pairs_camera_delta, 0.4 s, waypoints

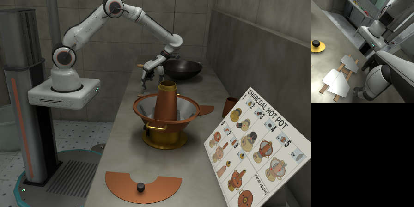R -19 -107 1562, -4 91 41, -96 7 -26, 46, tips 21 20 177, 21 113 178, 9 62 105, -14 57 94, -31 55 84. Base. Camera 593, 4 -91 -41

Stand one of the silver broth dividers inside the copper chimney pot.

position x=+2 y=+26 z=+2 grip=-1 thumb thumb_x=+0 thumb_y=+0 thumb_z=+0 index index_x=+0 index_y=+0 index_z=+0 middle middle_x=+0 middle_y=+0 middle_z=+0 ring ring_x=+0 ring_y=+0 ring_z=+0 little little_x=+0 little_y=+0 little_z=+0 | base forward=+0 left=+0 turn_left=+0.0
